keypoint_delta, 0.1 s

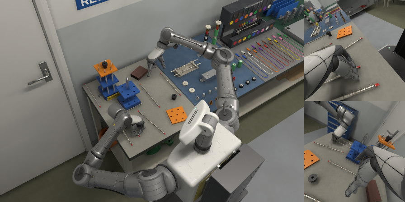R 38 1205 1203, 11 98 -18, -84 0 -54, 71, tips 9 -10 133, 17 108 136, 6 47 81, -10 43 71. L -69 1358 850, 1 97 -25, -81 -13 -57, 0, tips 18 -43 123, 19 -60 123, 7 -48 68, -11 -46 61. Base. Camera 1362, 1 78 63, 100 -1 0

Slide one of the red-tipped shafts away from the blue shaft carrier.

R499501501496500497504500501t501504501i500501500m500500500r500500500 L500501500500499500500499500t500492497i502509496m500500500r500500500 B500500500
